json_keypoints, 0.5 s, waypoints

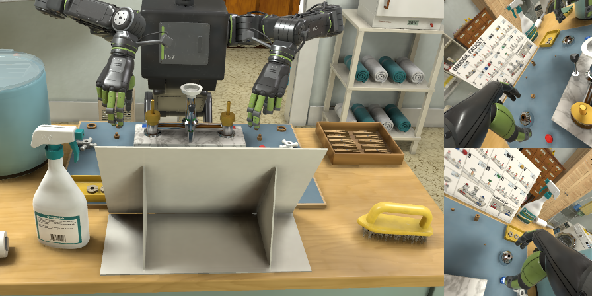R 591 -167 144, 0 0 -100, 96 -27 0, 68, tips 15 5 125, 24 89 125, 7 88 125, -9 41 66, -21 39 59. L 590 177 143, 0 -1 -100, -87 49 0, 68, tips 15 -5 125, 24 -88 125, 7 -89 125, -10 -40 66, -21 -39 59. Base. Camera 1774 -72 744, -86 11 -50, 9 99 7
{"right": {"points": [591.0, -167.2, 264.1, 548.2, -154.9, 144.2, 633.3, -178.9, 144.0], "thumb": [14.5, 5.1, 124.7], "index": [23.7, 88.6, 125.3], "middle": [6.8, 88.4, 125.0], "ring": [-9.5, 40.6, 66.3], "little": [-21.1, 39.2, 59.3]}, "left": {"points": [590.7, 177.9, 262.7, 551.7, 198.8, 142.7, 628.7, 155.3, 142.7], "thumb": [15.3, -4.9, 124.6], "index": [23.8, -88.1, 125.2], "middle": [6.5, -88.6, 125.4], "ring": [-9.7, -39.8, 65.9], "little": [-21.3, -39.3, 59.5]}, "base": [0.0, 0.0, 0.000]}

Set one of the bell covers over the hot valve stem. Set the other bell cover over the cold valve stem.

{"right": {"points": [626.8, -193.3, 186.5, 582.9, -196.2, 66.4, 671.2, -190.6, 66.6], "thumb": [14.6, 5.2, 124.7], "index": [23.6, 89.0, 125.3], "ring": [-9.5, 40.6, 65.7], "little": [-21.3, 39.5, 59.1]}, "left": {"points": [628.0, 204.2, 186.8, 587.2, 218.8, 66.4, 670.7, 188.8, 67.2], "thumb": [15.5, -4.4, 124.5], "index": [23.9, -88.9, 125.5], "ring": [-9.8, -39.8, 65.4], "little": [-20.9, -39.3, 59.3]}}
